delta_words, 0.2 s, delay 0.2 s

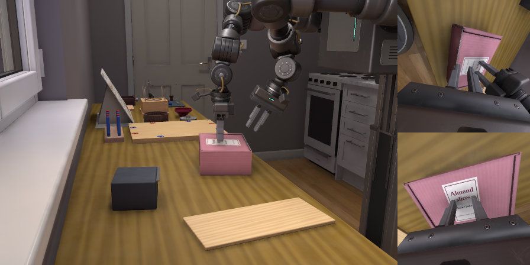R 72 307 1222, -1 100 0, 0 0 100, 36. L 177 261 1185, -48 87 8, -88 -48 0, 18. Camera 1206, 0 23 97, 100 0 0

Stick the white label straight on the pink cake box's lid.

R right 12 down 12 tipaway 0 L left 1 up 20 near 71 tipnear 2 ccw 1 tipright 6 open 42
